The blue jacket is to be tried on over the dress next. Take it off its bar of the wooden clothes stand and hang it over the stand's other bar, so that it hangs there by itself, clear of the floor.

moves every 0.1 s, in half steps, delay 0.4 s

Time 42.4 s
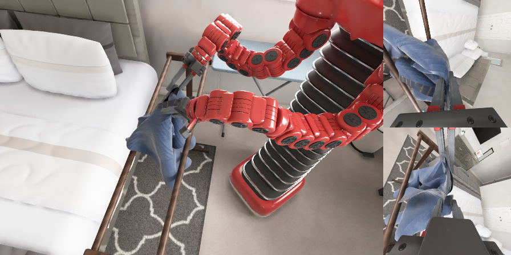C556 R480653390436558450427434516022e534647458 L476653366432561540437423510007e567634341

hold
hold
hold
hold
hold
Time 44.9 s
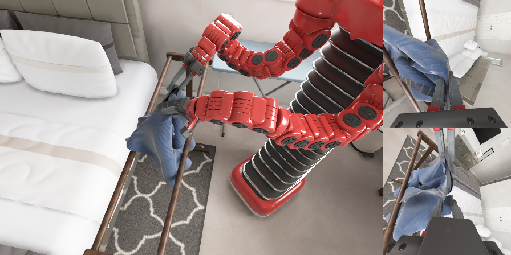C556 R480653390436558450427434516022e534647458 L476653366431561539437423510007e567635341

hold
hold
hold
hold
hold
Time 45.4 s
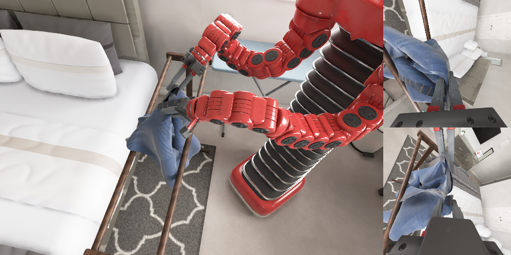C556 R480653390436558450427434516022e534647458 L476653366431561539437423510007e567635341

hold
R531478490495494497500e503482506 L530476488504504499500
R557460479491488494500e505468513 L557460477508510498500
R581450468486482491500e505458517 L581450466512514498500
R592454461484480489500e510462520 L593454463514516497500
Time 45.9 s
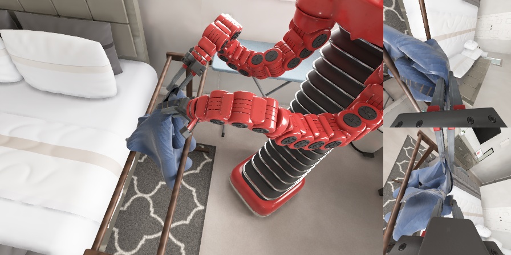C556 R480653390436558450427434516022e534647458 L476653366431561539437423510007e567635341

R596468461485480487500e507472515 L597468463514518497500
R595482463487480484500e502484510 L595480463515518495500
R597496467490480482500e501488506 L597496467519520492500
R599508466494480479500e505490503 L597504467520520490500e552512422
R602520468496482478500e506494501 L602518468522522489500e562518423
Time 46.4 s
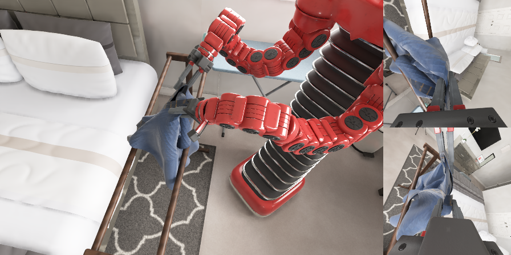C556 R489647386442558443423438515022e536641460 L485647362434560546436423509007e570635334

R600528468498482478500e506504499 L600526468522520489500e565520428
R575524477 L577520477517516493500e548514446
R546514487 Le528504466
R520504496499496494500
hold
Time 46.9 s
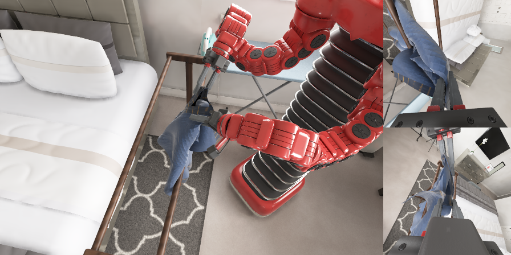C556 R507647379457559432415448509022e537637463 L502647356443557559434425508007e580638321

R505498503
hold
R506496501
hold
hold
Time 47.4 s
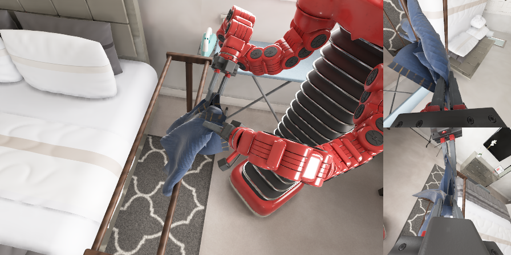C556 R516650376465562430411455504022e538638463 L511650353449555567432427508007e586641315

hold
hold
hold
hold
hold
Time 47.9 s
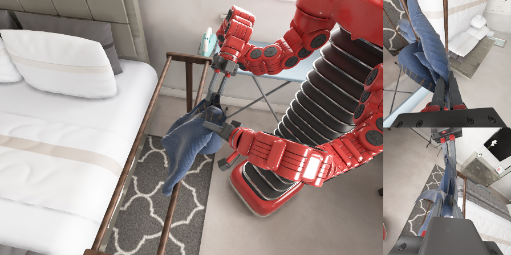C556 R516650376465562430411455504022e538638463 L511650353449555567432427508007e586641315

hold
hold
hold
hold
hold
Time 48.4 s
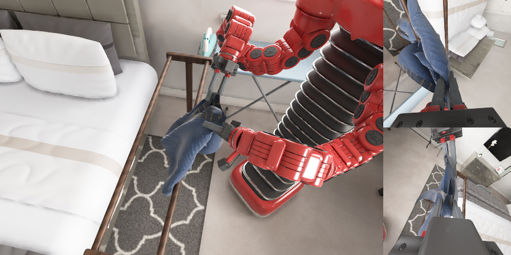C556 R516650376465562430411455504022e538638463 L511650353449555567432427508007e586641315

hold
hold
hold
hold
hold
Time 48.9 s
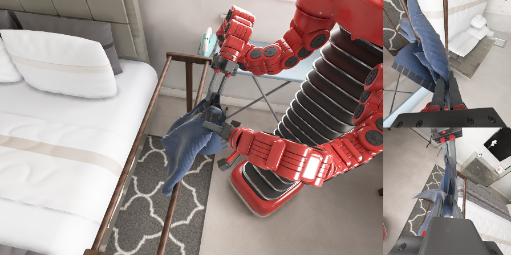C556 R516650376465562430411455504022e538638463 L511650353449555567432427508007e586641315

hold
hold
hold
hold
hold
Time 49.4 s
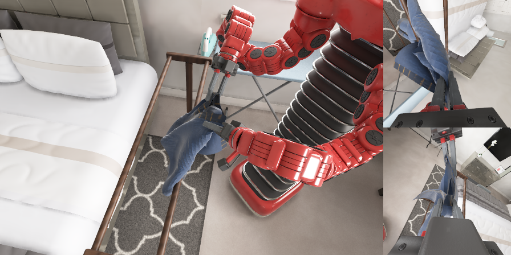C556 R516650376465562430411455504022e538638463 L511650353449555567432427508007e586641315

hold
hold
hold
hold
hold
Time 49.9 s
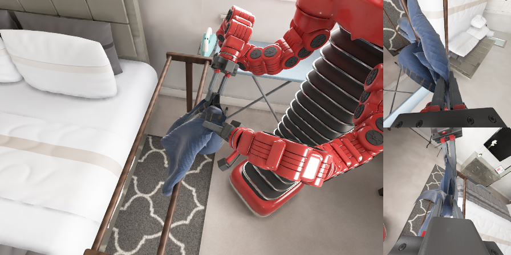C556 R516650376465562430411455504022e538638463 L511650353449555567432427508007e586641315

hold
hold
hold
hold
hold
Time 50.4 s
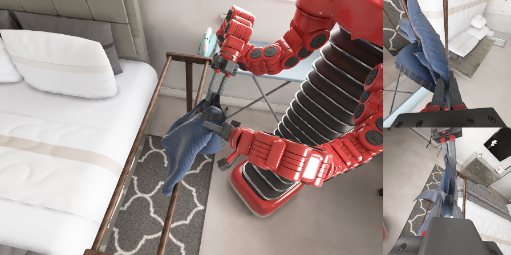C556 R516650376465562430411455504022e538638463 L511650353449555567432427508007e586641315

R506502501 L506502501
R514528497505498495500 L516528497508504498500e513522491
R524560495510494490500 L526560495512506498500e524542485
R531586494515492485500 L533586493517510495500e535552481
R533600493517492482500 L533600493517510495500e537550479
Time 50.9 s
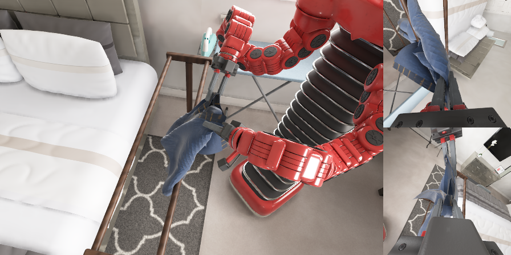C556 R516650376465562430411455504022e538638463 L511650353449555567432427508007e586641315

R532608496517492480500 L531606494517510495500e536540475
R528614499517492482500 L530612496515510493500e526544479
R524618499515494485500 L528618497509508492500e520550490
R520622500514498489500 L524624497501504494500e512558500
R516626499513500491500 L520628498496502493500
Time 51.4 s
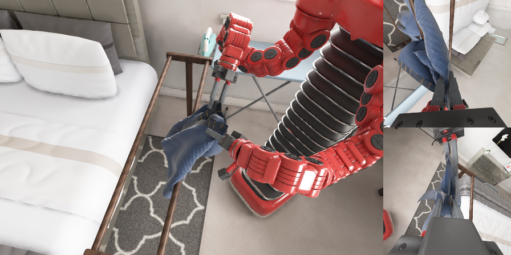C556 R519661375471568432408460499022e538644461 L514661352453551572431428505007e590648313

R514628499511500492500e525592483 L518628500492502491500e504542507
R512628500511502494500e528594484 L515630501490500492500e501552514
R509630502509504496500e533600481 L510630500486498493500e497552515
R503630504509510502500e543592490 L502630500480494494500e498554531
R495628505508512509500e554596493 L496630501475490495500
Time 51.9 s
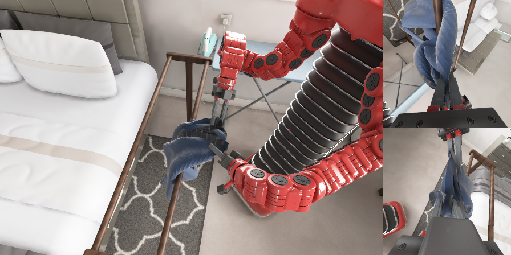C556 R523685374481577439405471493022e540657459 L518685351458549577428431505007e595658312

R491628506507516513500e560592492 L491630506470488494500
R485626507505516517500e563596490 L487626505469486496500
R481620506506518519500e563586490 L485618505469486498500
R479616508506516519500e560586486 L482614503471484500500
R479608506506516519500e553570488 L478608504476484503500
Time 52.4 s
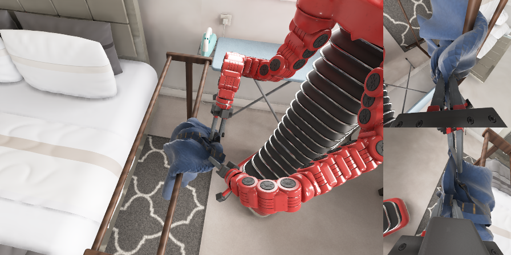C556 R524710374480580444404472494022e547676457 L519710351459557571425435509007e595668316

R475602509508514521500e548568484 L479604506478484504500
R473596507509514523500e546564483 L475598507481486508500
R471594510509514523500 L473594507481486508500
R467588510509514523500 L468588504482484510500
R469578508509512523500 L468580504482484510500
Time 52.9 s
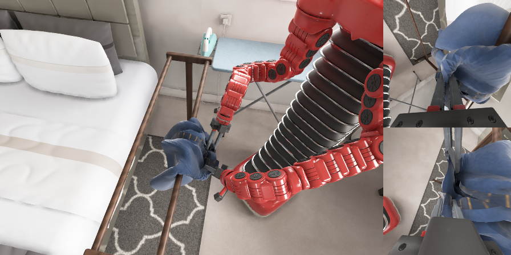C556 R520734375466580450407462503022e559693455 L515734352454569556423438514008e594672322

R475554507 L478558504
hold
hold
R500500500500502502500
R500498500 L502498502
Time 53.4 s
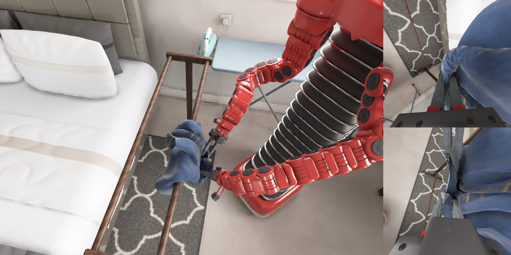C556 R514753376451576458414449508022e567704452 L510752353445572543426435515008e592681328

hold
hold
hold
hold
hold
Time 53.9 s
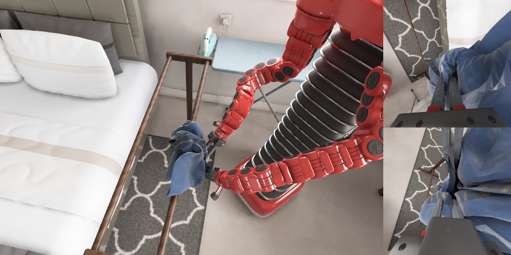C556 R512757377446575460417445509022e568706450 L508757353443573539426434515007e591683330

hold
hold
hold
hold
hold
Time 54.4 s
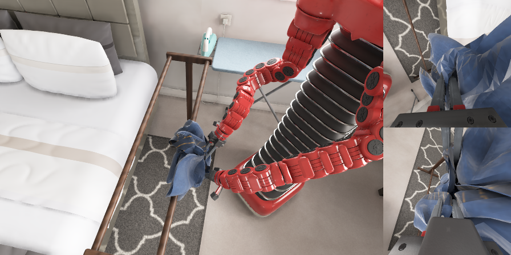C556 R512757377446575461417445509022e568706450 L508757353443573538426434514007e591683330

R502498502
hold
hold
hold
hold
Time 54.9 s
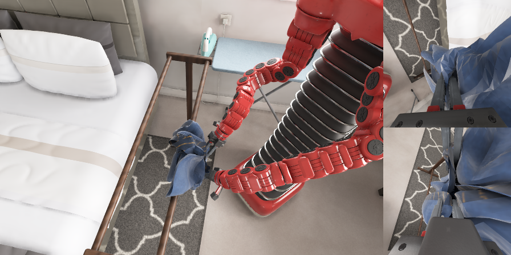C556 R512757377446575461417445509022e568706450 L508757353443573538426434514007e591683330

hold
hold
hold
hold
hold
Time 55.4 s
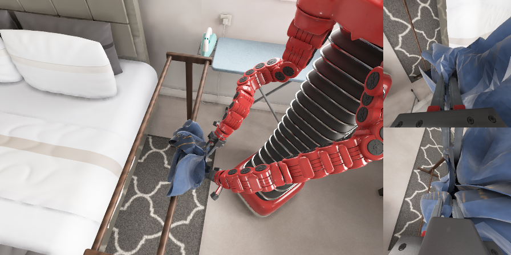C556 R512757377446575461417445509022e568706450 L508757353443573538426434514007e591683330

hold
hold
hold
hold
hold
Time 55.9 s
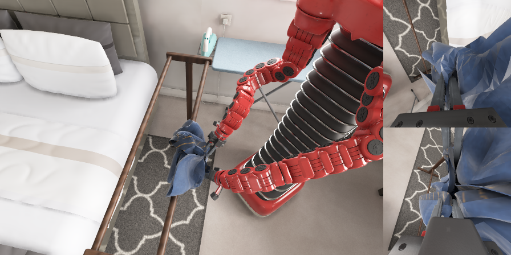C556 R512757377446575461417445509022e568706450 L508757353443573539426434514007e591683330

hold
hold
hold
hold
hold
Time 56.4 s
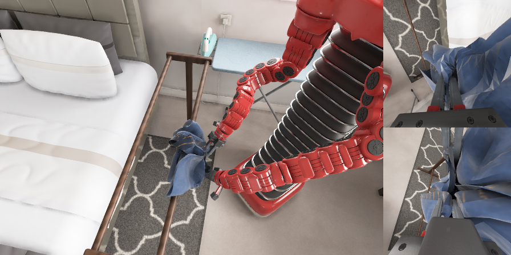C556 R512757377446575461417445509022e568706450 L508757353443573538426434514007e591683330

hold
hold
hold
hold
hold
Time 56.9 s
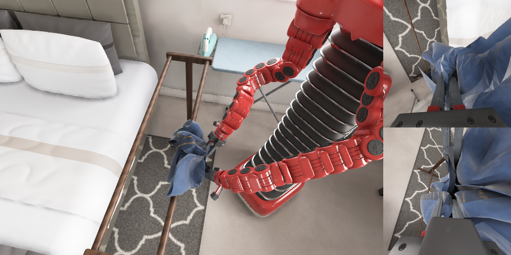C556 R512757377446575461417445509022e568706450 L508757353443573538426434514007e591683330

hold
hold
hold
hold
hold
